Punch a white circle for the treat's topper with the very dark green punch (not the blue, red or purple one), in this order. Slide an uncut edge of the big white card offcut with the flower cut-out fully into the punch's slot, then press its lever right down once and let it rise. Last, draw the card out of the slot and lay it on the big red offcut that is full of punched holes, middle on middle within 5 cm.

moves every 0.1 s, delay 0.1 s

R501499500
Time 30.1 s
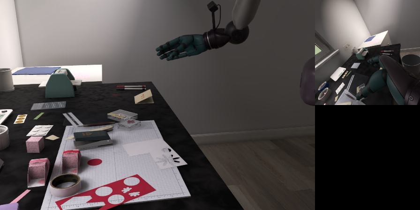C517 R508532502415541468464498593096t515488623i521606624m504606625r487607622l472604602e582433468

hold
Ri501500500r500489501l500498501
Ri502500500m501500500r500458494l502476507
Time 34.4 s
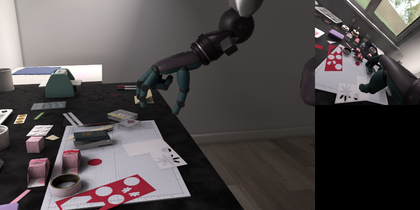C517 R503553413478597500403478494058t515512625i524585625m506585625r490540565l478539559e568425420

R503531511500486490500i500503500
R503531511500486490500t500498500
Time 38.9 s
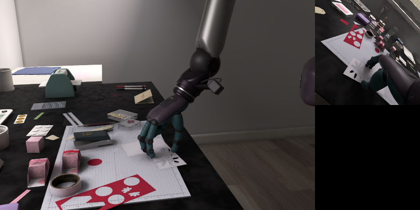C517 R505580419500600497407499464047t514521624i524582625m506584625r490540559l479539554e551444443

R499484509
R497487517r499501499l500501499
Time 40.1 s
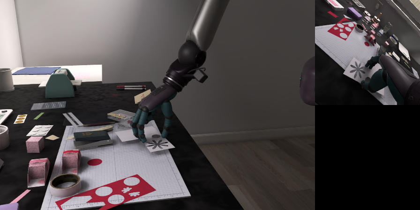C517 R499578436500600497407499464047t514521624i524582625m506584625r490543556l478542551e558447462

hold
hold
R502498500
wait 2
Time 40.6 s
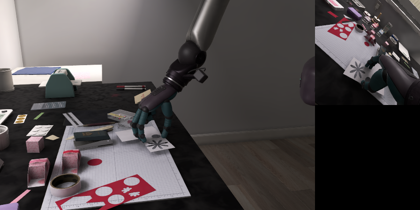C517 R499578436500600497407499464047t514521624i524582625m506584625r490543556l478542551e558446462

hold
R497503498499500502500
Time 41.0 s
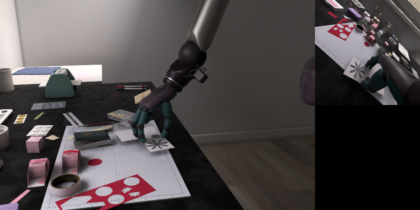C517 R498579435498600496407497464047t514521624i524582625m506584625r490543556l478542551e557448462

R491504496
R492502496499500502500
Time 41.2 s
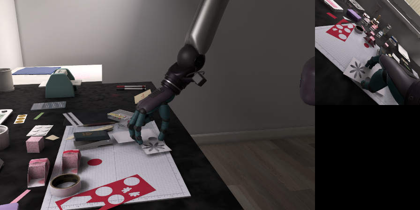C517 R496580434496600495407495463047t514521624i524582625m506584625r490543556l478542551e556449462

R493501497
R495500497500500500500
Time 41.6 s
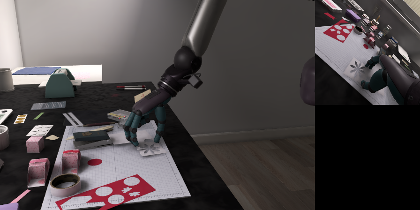C517 R494580433496600495407494463047t515521624i523582625m506584625r490543556l478542551e555450461

R497500499501500499500
R497500499501500498500
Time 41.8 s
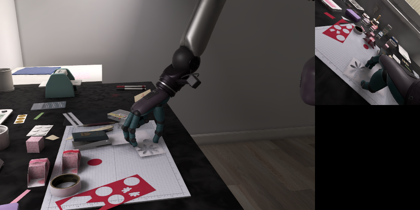C517 R493580433497600495407496463047t515521624i523582625m506584625r490543556l478542551e554450461

R497500498
R498500498
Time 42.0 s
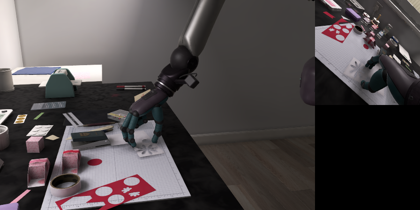C517 R492580433498600496407497463046t515521624i523580625m506584625r490543556l478542551e554451461

R498500498500500499500
R498500499500500500500
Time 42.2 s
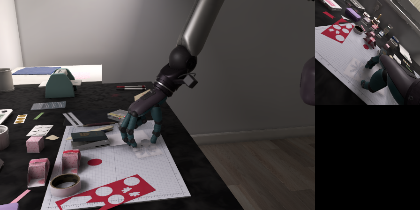C517 R492580433499600496407497463044t515522624i523577625m506585625r490543556l478542551e554451461

R498500499
R498499499500500501500
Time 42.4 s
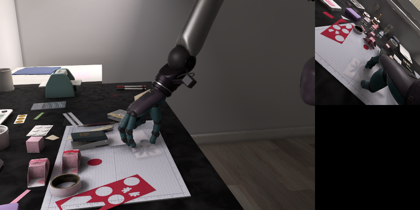C517 R491580432498600496407497463044t515522624i523577625m506585625r490543556l478542551e554451461

R497499498500500501500
R496499498
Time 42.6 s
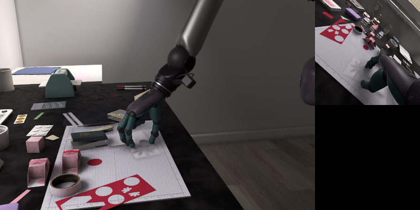C517 R490580432498600496407496463043t515523624i523576625m506586625r490543556l478542551e554451461

R495499497500500500500
R496499498500500499500
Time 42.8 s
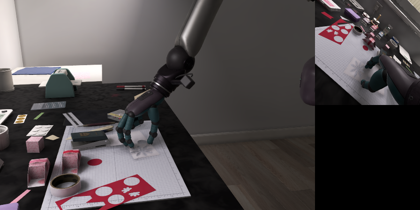C517 R489580432498600496407496463043t515523624i523576625m506586625r490543556l478542551e553451461

hold
hold
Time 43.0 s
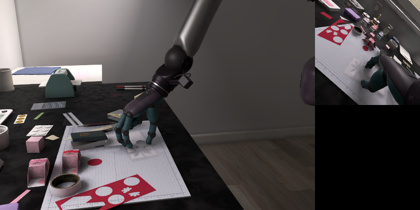C517 R489580431499600496407497463043t516523624i523576625m506586625r490543556l478542551e553452461

R501499500
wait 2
R497499498
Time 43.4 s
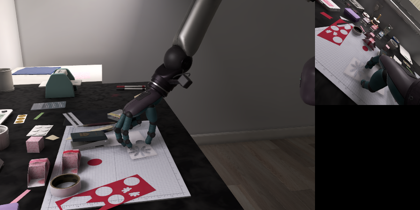C517 R489580431499600496407497463043t516523624i523576625m506586625r490543556l478542551e553452461

R492499496
R488499494
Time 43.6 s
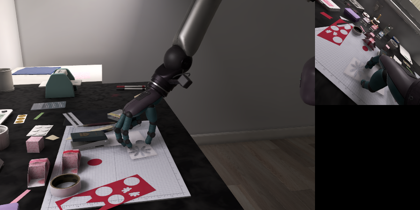C517 R488580431499600496407497463043t516523624i523576625m506586625r490543556l478542551e553452461

R488499494
R489499494
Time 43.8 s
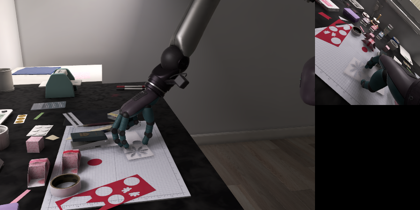C517 R485580430499600496407497463043t516523624i523576625m506586625r490543556l478542551e552453461

R491499495
R493499496
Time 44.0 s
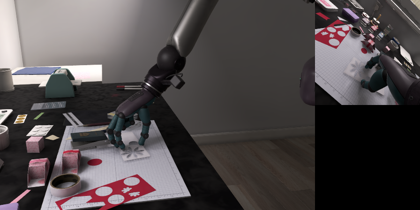C517 R483580429499600496407497463043t516523624i523576625m506586625r490543556l478542551e551454461

R495499498
hold
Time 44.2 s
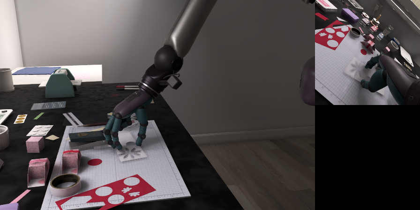C517 R482580428499600496407497463043t516523624i523576625m506586625r490543556l478542551e551455461

hold
hold
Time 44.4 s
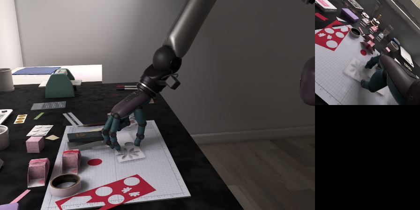C517 R481580428499600496407497463043t516523624i523576625m506586625r490543556l478542551e551455461

R501500500
Rt500501500i500503501m500497500r500499502l501499501
Rt499491501i501507501m500499500r500498505l501499503
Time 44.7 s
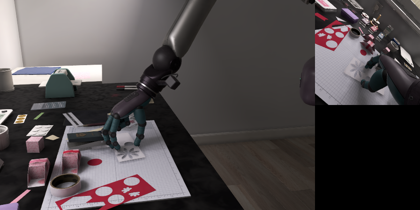C517 R481580428499600496407497463043t516523624i523576625m506586625r490543556l478542551e551455461

R501500500t499484500i501510500m500501500r500496507l501497506
Rt500484500i501510500m500502500r500498507l501498506
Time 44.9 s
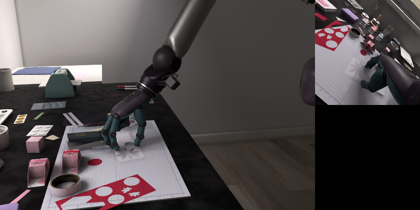C517 R481580428499600496407497463049t515519625i523579625m506586625r490542559l478541553e551455461

R501499500t500490500i500507500l500499504
R501490500t500496500i500502500r500500502
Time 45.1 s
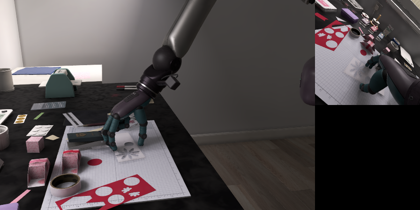C517 R481580428499600496407497463064t515508624i524587625m506586625r490540564l479539558e551455461

R500479500t500499500i500499500m500501500r500500502l500500502
R496467500t500501500
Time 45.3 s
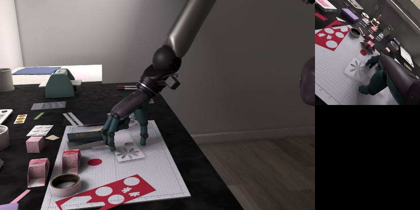C517 R481579428499600496407497463067t515506624i524588625m506587625r490540565l478539559e553454463

R489462499500500501500
R475468498499501503500
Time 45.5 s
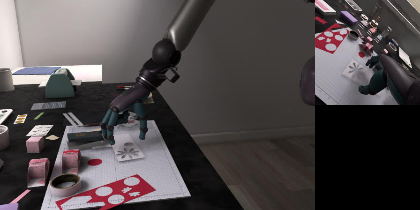C517 R480572428499600496407497463066t515506624i524587625m506588625r490540566l479539560e557452467

R463479498499502505500
R455491497499503507500
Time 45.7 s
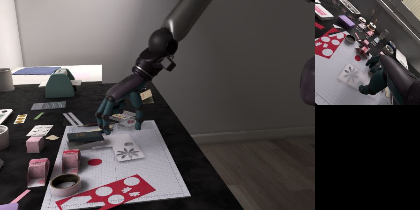C517 R475567427496600495407495464066t515507625i524587625m506588625r490540566l479539560e557454469

R453496497499503507500
R454499496499503507500
